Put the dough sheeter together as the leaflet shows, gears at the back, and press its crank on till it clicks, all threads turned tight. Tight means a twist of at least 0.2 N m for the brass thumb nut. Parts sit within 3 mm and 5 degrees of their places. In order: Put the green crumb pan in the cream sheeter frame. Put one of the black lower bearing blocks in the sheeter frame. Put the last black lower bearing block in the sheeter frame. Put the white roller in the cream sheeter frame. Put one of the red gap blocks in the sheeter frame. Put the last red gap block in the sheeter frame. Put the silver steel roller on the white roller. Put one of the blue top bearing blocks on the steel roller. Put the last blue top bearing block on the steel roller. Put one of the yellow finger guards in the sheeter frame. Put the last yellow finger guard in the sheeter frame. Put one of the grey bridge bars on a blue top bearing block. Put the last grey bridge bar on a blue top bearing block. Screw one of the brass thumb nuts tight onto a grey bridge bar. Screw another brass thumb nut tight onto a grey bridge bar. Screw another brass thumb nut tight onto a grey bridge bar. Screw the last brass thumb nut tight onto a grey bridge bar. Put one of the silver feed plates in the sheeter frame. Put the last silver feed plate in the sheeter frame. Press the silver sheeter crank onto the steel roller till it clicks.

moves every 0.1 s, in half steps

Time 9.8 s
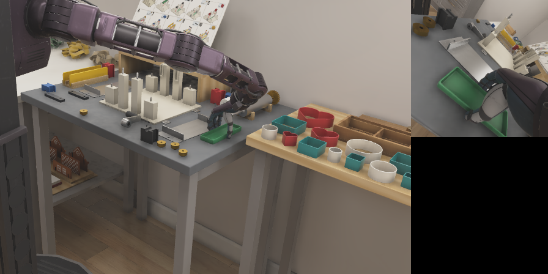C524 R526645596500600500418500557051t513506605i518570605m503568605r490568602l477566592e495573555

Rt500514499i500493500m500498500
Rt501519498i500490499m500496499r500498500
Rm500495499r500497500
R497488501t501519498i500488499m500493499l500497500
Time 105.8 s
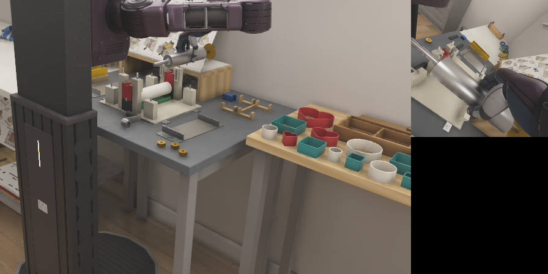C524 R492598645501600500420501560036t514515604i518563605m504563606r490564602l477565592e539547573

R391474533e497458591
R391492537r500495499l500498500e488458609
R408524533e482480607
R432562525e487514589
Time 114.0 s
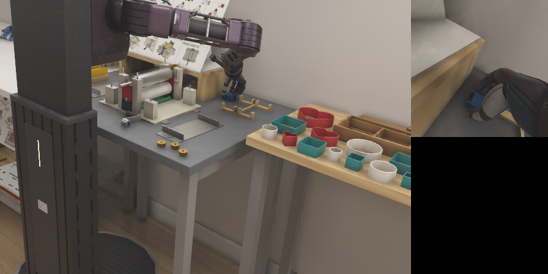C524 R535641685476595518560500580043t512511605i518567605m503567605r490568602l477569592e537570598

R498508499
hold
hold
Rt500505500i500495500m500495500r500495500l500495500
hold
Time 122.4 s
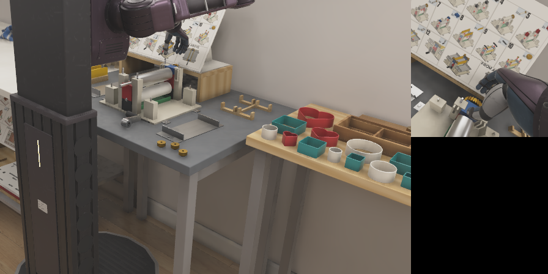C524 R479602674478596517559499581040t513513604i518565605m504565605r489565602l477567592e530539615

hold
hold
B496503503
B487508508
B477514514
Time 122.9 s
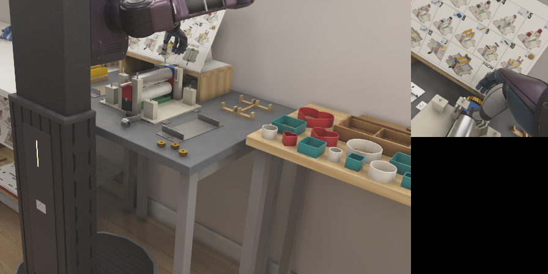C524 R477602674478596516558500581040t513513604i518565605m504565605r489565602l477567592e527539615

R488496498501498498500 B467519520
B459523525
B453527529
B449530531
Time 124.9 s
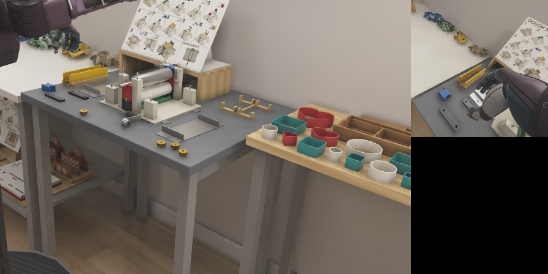C524 R387602650474596510534499594040t513513604i518565605m504565605r489565602l477567592e453539607

hold
R485512511497504497500e474490524
R469526525495510492500e439480552
R452544541491518486500e396472576
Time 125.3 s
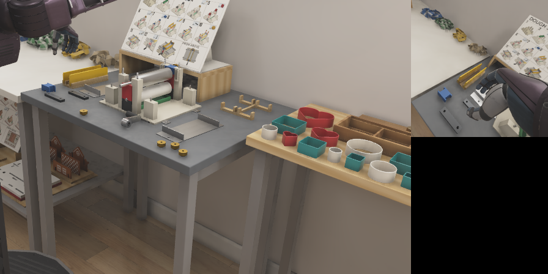C524 R385605652477597509537500593040t513513604i518565605m504565605r489565602l477567592e447537612

R441558552490522481500e365476583
R434564560489526479500e356502579
R434566560489526479500e376550566
R439574552490522481500e408592550
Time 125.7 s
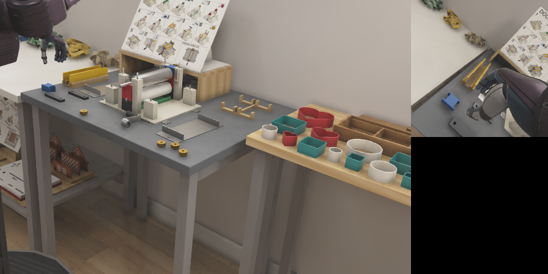C524 R373618665493600503553501585040t513513604i518565605m504565605r489565602l477567592e420539628

R453578540492518486500e424600535
R472568522497510492500e450576519
R488550508500504496500e476550508
R497528501
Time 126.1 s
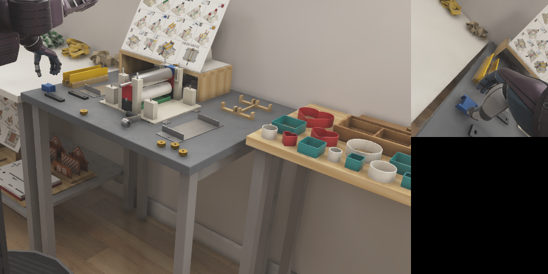C524 R366632670500600500560500580040t513513604i518565605m504565605r489565602l477567592e409555633

hold
hold
hold
R501520498
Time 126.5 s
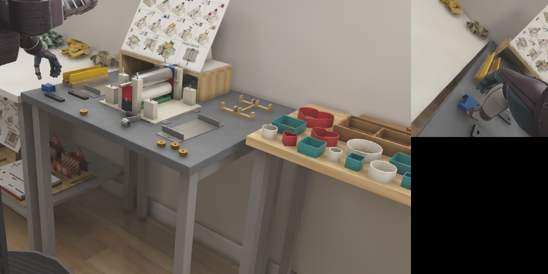C524 R366633670500600500560500580040t513513604i518565605m504565605r489565602l477567592e409556633

R501540498e503540499
R501546498e501546498
R501540498e503540497
R499524497
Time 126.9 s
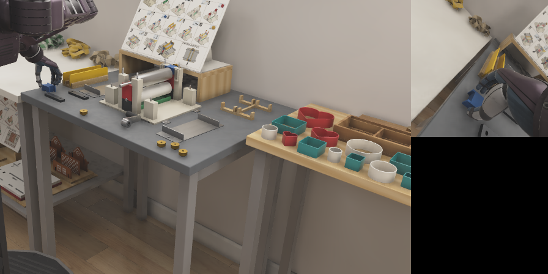C524 R367642670500600500560500580040t513513604i518565605m504565605r489565602l477567592e409564633

R499510497
hold
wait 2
Rt500505500i500495500m500495500r500495500l500495500
hold
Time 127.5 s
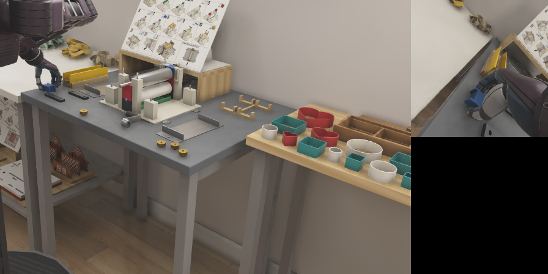C524 R367643670500600500560500580038t513514604i518565605m504564605r489565602l477566592e409566633

Rt500505500i500495500m500495500r500495500
Rt500504500i500495500m500495500r500495500l500495500
Rt500504500i500495500m500495500r500495500l500495500
Rt500504500i500495500m500495500r500495500l500495500
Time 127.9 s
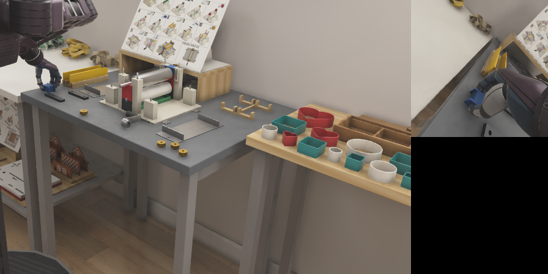C524 R367643670500600500560500580028t513518605i518559605m504559605r489559602l477561592e409565633

Rt500501500i500499500m500499500r500494500l500494500
Rt500508498i500497499m500499499
Rt501516496i499494498m500498499r500499500
R498500499t501520494i499491497m500496498r501498499
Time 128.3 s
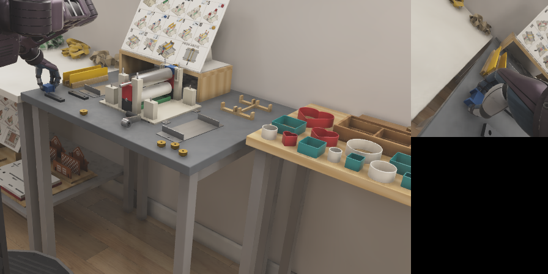C524 R367643670500600500560500580025t513519604i518557605m504557605r489555603l477554592e409565633

R498496499t500518495r501497499
R501480498t500518495i500489497m500494498r501497499l500499500e499480502
R506458496e506458502
R524438488
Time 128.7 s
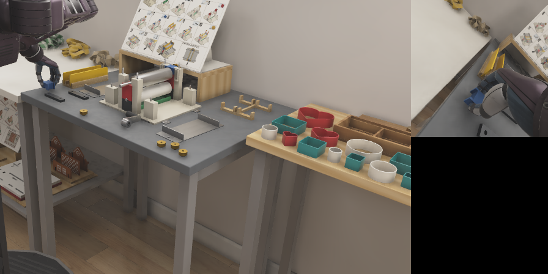C524 R367639670500600500560500580024t514520604i517557605m503556605r490555602l477553592e409561633

R545426477m500495499e549424489
R566426468e555404480
R577436461e552392471
R584442460e556400461
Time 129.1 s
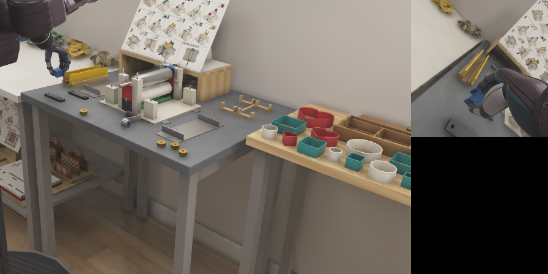C524 R380624664500600501560500580024t514520604i518557605m503556605r490555602l477553592e420543629

R584442460e565420452
R584442460e575434443
R585442458e570436435
R585442458e572440425
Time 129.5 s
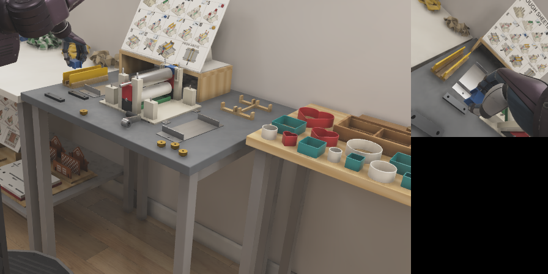C524 R398612656500600501560500580024t514520604i518557605m503556605r490555602l477553592e434527618

R584442460e571450416
R583444461t499518495e572460408
R584444460e569466398
R584442460e567474388
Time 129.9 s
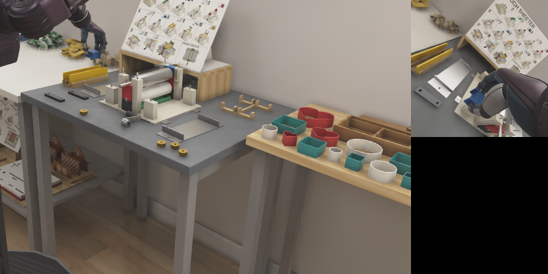C524 R416600647500600500560500580024t513520604i518557605m503556605r490555602l477553592e450518598

R582444461
R582452459e568520380
R587464458e568544380
R587496458e563570393
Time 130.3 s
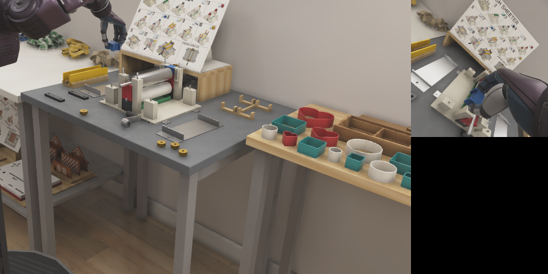C524 R435590639500600500560500580024t513520604i518557605m503556605r490556602l477553592e464521573

R579530462e553590411
R555566474e542598446
R531584486e528588478
R510574495e516560498
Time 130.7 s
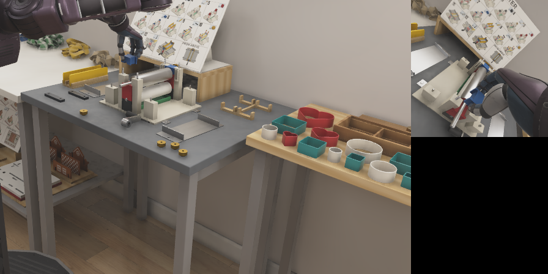C524 R447602633500600500560500580024t513520604i518557605m503556605r490556602l477553592e473540561

R501554498e507538503
R498528499
hold
hold
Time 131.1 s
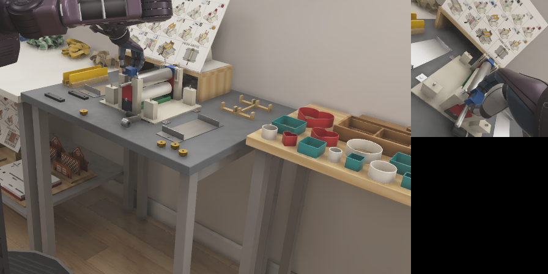C524 R448609632500600500560500580024t513520604i518557605m503556605r490556602l477553592e474545562

hold
hold
R496504500501494498500
R496508500499488497500
R496510500499488497500e503518493
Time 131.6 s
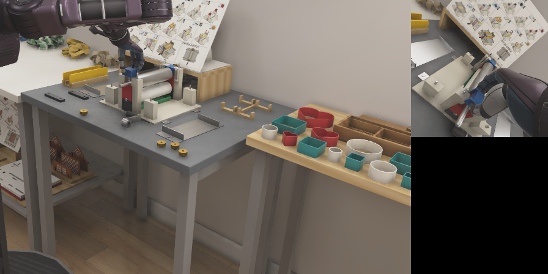C524 R448610632501600500555500583024t513520604i518557605m503556605r490556602l477553592e474546562

R497510501e505520491
R498510499t498518495i500490498r500497499
R498510499
R498512499
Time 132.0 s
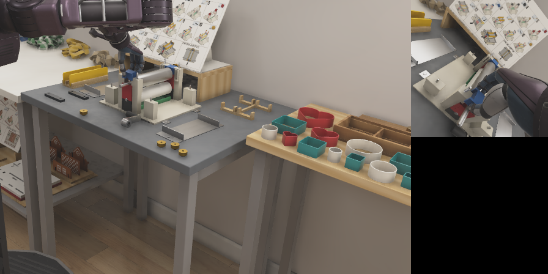C524 R448613632502600500554499584024t512520604i518557606m503557605r489556602l477553592e474548561

R497510501
hold
R498502499
R498500499
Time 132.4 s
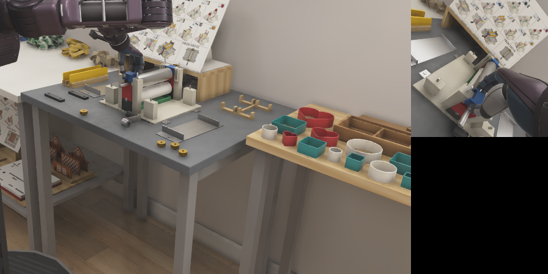C524 R448614633502600500554499584024t512520604i518557606m503556605r489556602l477553592e474549562

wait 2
Rt500509498i500495499m500497499r500498499
Rt500501500i500499500m500499500r500499500
Rt500498500i500502500m500502500r500502500l500502500
Rt500496500i500504500m500505500r500505500l500505500
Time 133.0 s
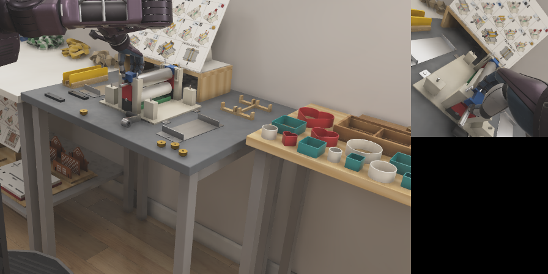C524 R448614633502600500554499584026t513518605i518558606m503557605r489556602l477553592e474549562

Rt499493500i500509500m500510500r500509500l499513500
Rt500494500m500510500r500508500l500513500
Rt500497500i500504499m500510500
hold
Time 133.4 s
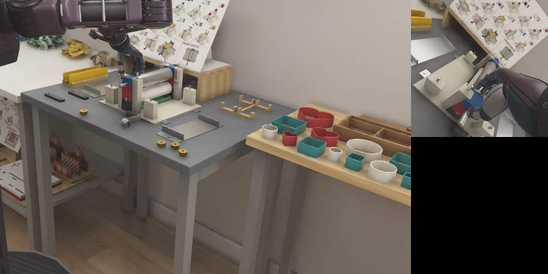C524 R447614632502600500554499584041t512512605i518566606m503565605r489565602l476567592e474549562

Rt500501500m500505501
hold
Rm500502501
Rm500501501
Rm500500501
hold
Rm500499501
R498500499
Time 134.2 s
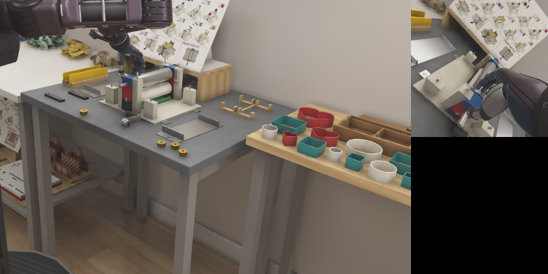C524 R448614632502600500554499584040t512513605i518565605m503568605r489565602l477568592e474549562

R498490499m500499501
R497476501m500498500
R497456501
R497446501
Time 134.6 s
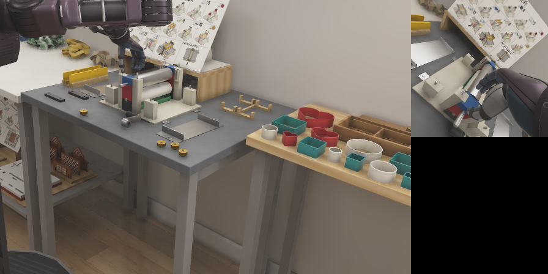C524 R448607633501600500554499584040t512513605i518565605m503566606r489565602l477568592e474547560

R498452499
R498466499
R497482501
R497494501
